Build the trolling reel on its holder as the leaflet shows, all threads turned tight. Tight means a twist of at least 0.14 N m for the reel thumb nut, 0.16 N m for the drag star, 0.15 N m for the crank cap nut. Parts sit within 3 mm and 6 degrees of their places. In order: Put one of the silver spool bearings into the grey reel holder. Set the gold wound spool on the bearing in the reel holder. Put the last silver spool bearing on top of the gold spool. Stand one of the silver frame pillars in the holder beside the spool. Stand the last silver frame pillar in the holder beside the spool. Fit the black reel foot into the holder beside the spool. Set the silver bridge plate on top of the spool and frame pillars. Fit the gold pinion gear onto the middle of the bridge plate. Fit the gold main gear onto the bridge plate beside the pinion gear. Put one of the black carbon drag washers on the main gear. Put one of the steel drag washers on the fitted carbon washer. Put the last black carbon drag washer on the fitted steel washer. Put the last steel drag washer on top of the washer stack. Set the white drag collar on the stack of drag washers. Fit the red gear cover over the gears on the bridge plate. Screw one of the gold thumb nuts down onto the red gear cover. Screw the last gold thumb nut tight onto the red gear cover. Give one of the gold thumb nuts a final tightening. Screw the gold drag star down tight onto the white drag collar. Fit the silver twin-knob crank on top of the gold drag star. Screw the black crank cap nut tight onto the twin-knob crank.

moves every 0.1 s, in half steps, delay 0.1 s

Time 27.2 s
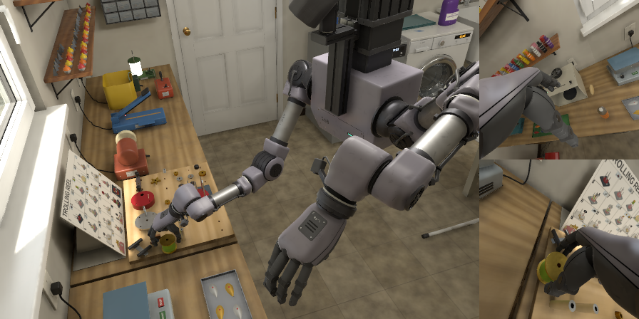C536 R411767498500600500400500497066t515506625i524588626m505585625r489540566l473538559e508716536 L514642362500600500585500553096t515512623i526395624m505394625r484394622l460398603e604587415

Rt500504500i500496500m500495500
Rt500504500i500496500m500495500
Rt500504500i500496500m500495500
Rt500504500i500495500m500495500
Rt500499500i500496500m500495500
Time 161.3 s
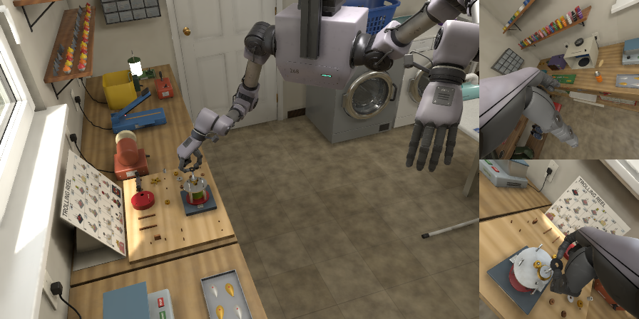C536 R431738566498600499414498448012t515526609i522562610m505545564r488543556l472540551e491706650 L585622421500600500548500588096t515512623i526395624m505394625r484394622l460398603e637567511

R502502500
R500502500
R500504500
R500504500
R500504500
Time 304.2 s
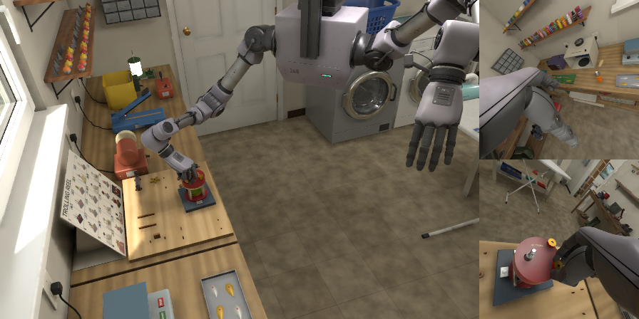C536 R428742556500600500595500467015t515532624i522561625m505562625r489540565l473538558e455695621 L585622421500600500548500588096t515512623i526395624m505394625r484394622l460398603e637567511

R500500498498588500500t503521493r500500497
R500500498498604500500m500490496r500500497l500500498
R498500498498606500500r500500497l500500498
R498500498498608502500r500500497l500500498
R498500498498608502500
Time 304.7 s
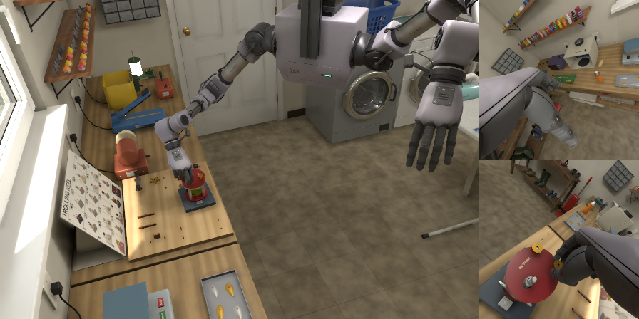C536 R428742556500600501538501408014t516533624i522561626m505561625r489540560l473538555e455690645 L585622421500600500548500588096t515512623i526395624m505394625r484394622l460398603e637567511

R498500498498608500500r500501497l500501498
R498500498498608500500
R496500498500608502500
R496500498502610502500t501521492r500501499l500501498
R496500498502608502500
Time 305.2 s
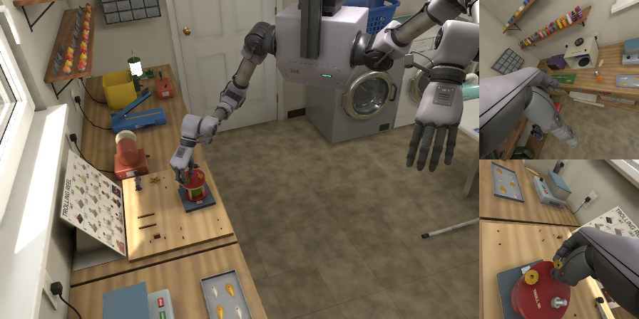C536 R428742556501600500442500418014t516532624i522561626m505560625r488541557l473539552e477701649 L585622421500600500548500588096t515512623i526395624m505394625r484394622l460398603e637567511

R496500498502608502500
R494500501502608502500
R496500500502610502500t500522492m500493497r500501500l500501500
R496500502504606500500
R496500502504606500500
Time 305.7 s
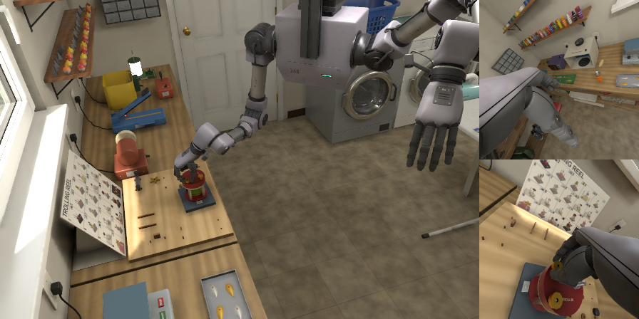C536 R428742556500600499400500506014t515531624i522560625m505560625r488542556l472540551e500713621 L585622421500600500548500588096t515512623i526395624m505394625r484394622l460398603e637567511

R496500502504610500500
R498500504504600500500
R498498504504562500500
Rt504523492i499491496
hold
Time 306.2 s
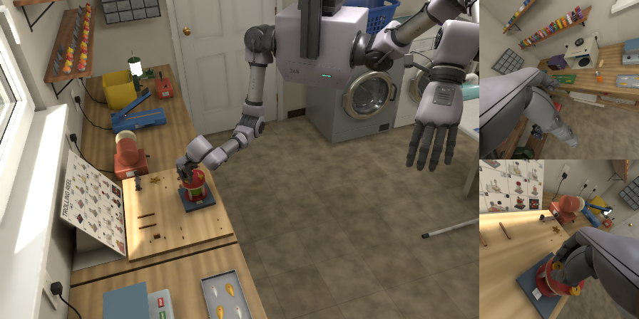C536 R427742556499600499434500575014t513531624i522559625m505560625r488543556l472540551e495710600 L585622421500600500548500588096t515512623i526395624m505394625r484394622l460398603e636567511

R498498504502500498500
hold
Rt502518495i499493498m500494498
R498500502502496498500t501506498i500498499m500498499
R498500502502492498500t500499500i500501500m500501500
R498500500502482500500
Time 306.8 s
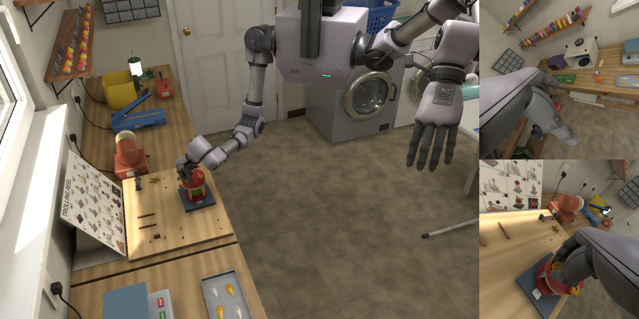C536 R427742556500600499433500574015t514530625i522559625m505560625r488543556l472540551e495710599 L585622421500600500548500588096t515512623i526395624m505394625r484394622l460398603e636567511

R500500500502470500500i500501500m500501500
R502502500500440498500t500501499i500502500m500502500
R502502500500410498500t500499499i500504500m500504500
R502502502500394500500t500495499i501507500m500506500r500499503l500499502
R502500500500394500500m500505500r500498506l500499504
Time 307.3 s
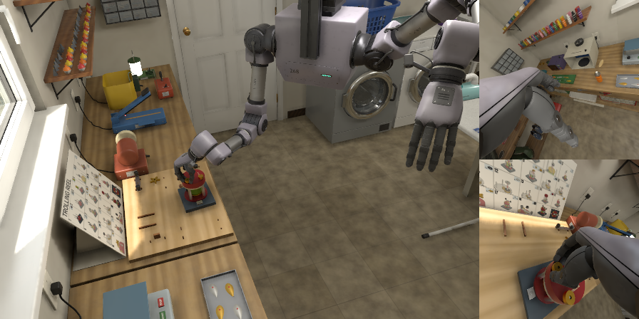C536 R427742556500600500407500538021t514527624i522562625m505563625r488543556l472540551e499712609 L585622421500600500548500588096t515512623i526395624m505394625r484394622l460398603e636567511

R502500500500392500500t501498500i500504500r500498507l500499504
R502500500500394498500m500502500r500499505l500499505
R502500502498394498500t500501501r500499504l500499504
R502498502498394498500l500499503
R502500502500392498500t500501500l500499502
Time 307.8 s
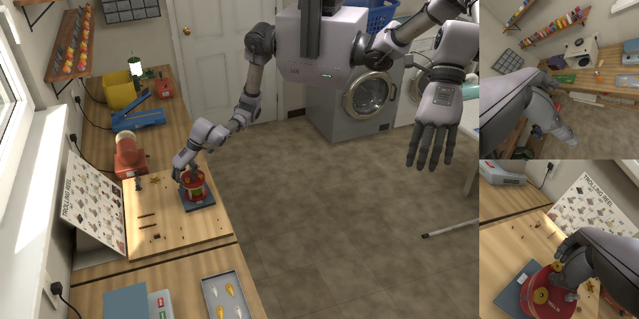C536 R427742556500600501418500443030t515524624i522568625m505569625r489540564l473538558e491710637 L585622421500600500548500588096t515512623i526395624m505394625r484394622l460398603e637567511

R502500500500390498500
R502500502498392498500
R500500502498394496500
R498500502500396496500
R498498502500392498500
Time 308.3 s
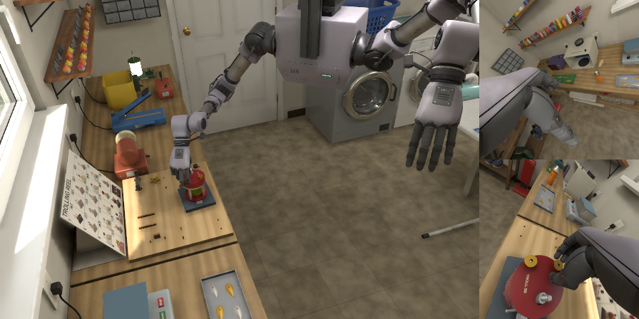C536 R428742556499600501504501400028t515525624i522568625m505569625r489540566l473537559e462692652 L585622421500600500548500588096t515512623i526395624m505394625r484394622l460398603e636567511

R500498502500392498500
R500498500500392496500
R500498500500392496500
R500498500502400498500t500501500i500501500
R502498500502436498500t500508498i500497499m500496499r500501499l500500499
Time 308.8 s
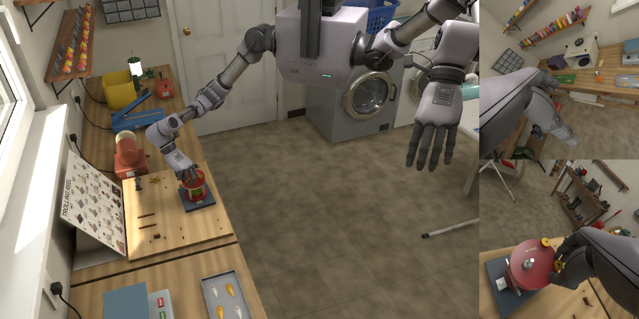C536 R428742557499600499586501449029t515525624i522568625m505569625r489540566l473537559e454693630 L585622421500600500548500588096t515512623i526395624m505394625r484394622l460398603e636567511

R502498500502476498500t500499500i500500501m500500501r500500501l500500501
Rt500497501i500501501m500501501r500500501l500500501
Rt500496501
hold
Rl500500499
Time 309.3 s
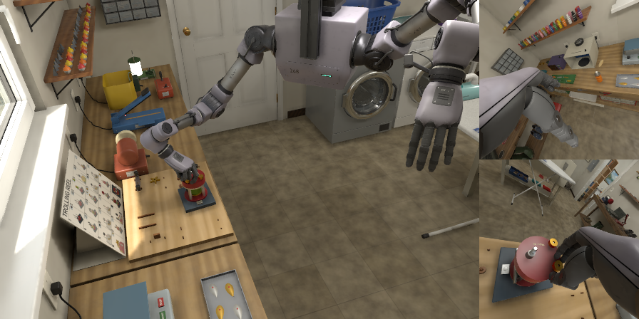C536 R428742557500600500597500475029t515525624i522569626m505569626r489540566l473538560e455695620 L585622421500600500548500588096t515512623i526395624m505394625r484394622l460398603e636567511

Rt500503500i500496500m500496500
R500500498500502500500t500505500i499494500m500494500
R500500498500504500500i499494500m500494500
R500500500500506500500t500504500i499494500m500494500
R500500500t500503500i499494499m500494499
R500500500500504500500t500499500i500498499m500498499
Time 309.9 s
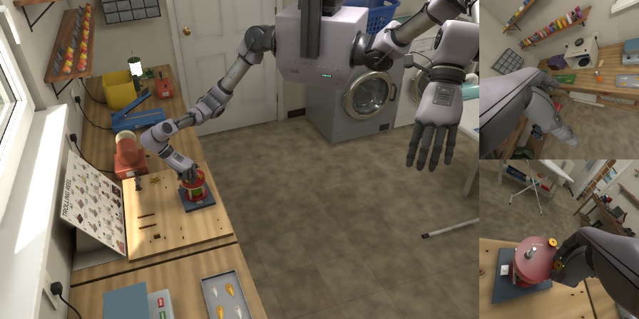C536 R428742556500600500596500473018t515530624i522563626m505562626r489540566l473537559e455695620 L585622421500600500548500588096t515512623i526395624m505394625r484394622l460398603e637567511

R500500500500508500500t501508498i500495499m500496498r500500499l500500499
R498500500500510500500t502516495i499492498m500493497r500500497l500500498
R498500500500534500500t502521492i499490496m500490495l500500497
R498500500500572502500t502519493i499489496m500489495r500500497
R498500500500598502500t501517494m500490496r500500497l500500498
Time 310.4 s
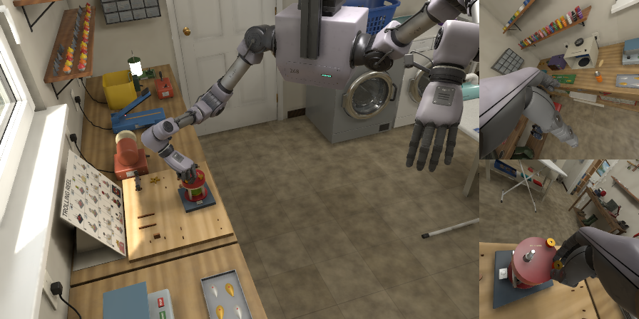C536 R428742556500600500591500459014t515532624i522561626m505561625r489540564l473538557e455694625 L585622421500600500548500588096t515512623i526395624m505394625r484394622l460398603e637567511

R498500498498608500500t502518494i499488496m500489495r500500497l500500498
R498500498498608500500t502519494r500500497l500500498
R498500500498606502500r500501497l500501498
R498500498498608502500m500489496r500501497l500501498
R498500498498608502500
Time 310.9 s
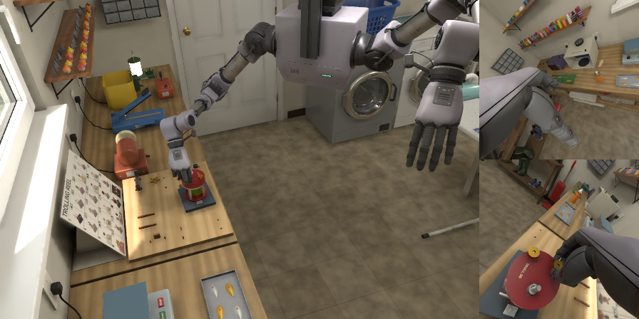C536 R428742556500600501518501402014t516532624i522561625m505561625r489540559l473538554e459690651 L585622421500600500548500588096t515512623i526395624m505394625r484394622l460398603e637567511

R496498498500608502500t501520493i499488496m500490496r500501498l500501498
R496500500500606502500
R496500500500606502500
R496500500500610502500
R494498501502610502500
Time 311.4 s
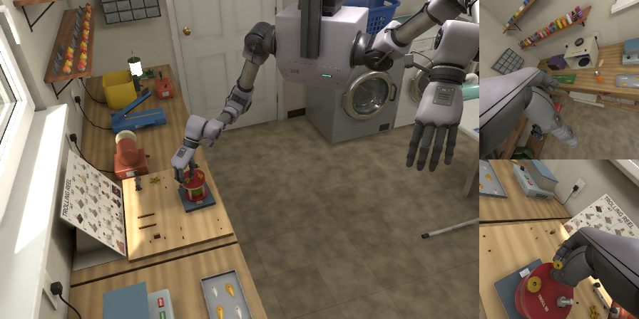C536 R428742556501600500427500432014t516532624i522560625m505560625r488542556l472539551e486707642 L585622421500600500548500588096t515512623i526395624m505394625r484394622l460398603e637567511

R494498501504606502500
R496500502502608502500
R496500502502608502500
R496498502504606500500r500501499l500501499
R496498502502608500500
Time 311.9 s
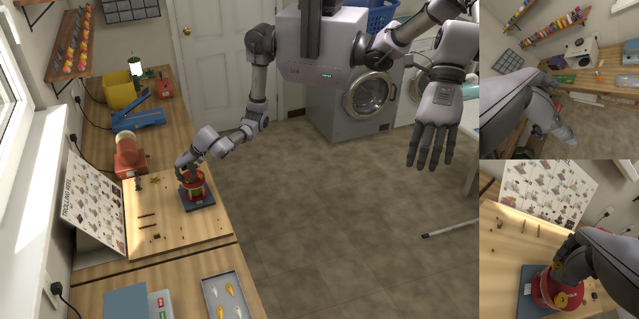C536 R428742556501600499403501526014t515531624i522560625m505559625r488542556l472539551e500713613 L585622421500600500548500588096t515512623i526395624m505394625r484394622l460398603e636567511

R496498502502584502500
R498498502502542500500
hold
hold
R496498502502494500500t501516495i499492498m500493497
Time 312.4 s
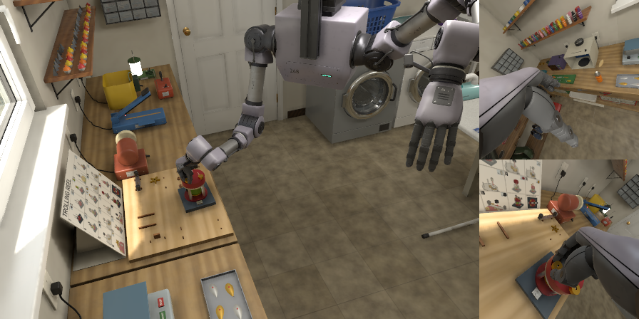C536 R427742556500600499434501576014t515531624i522560625m505560625r488543555l472540550e495710599 L585622421500600500548500588096t515512623i526395624m505394625r484394622l460398603e636567511

R496498500502490500500t500505499i500497499m500498499
R498498500500482500500t500499500i500501500m500501500
R498500500500468500500
R500500500500440500500i500501500m500501500
R500500500500410498500t500500499i500501500m500501500
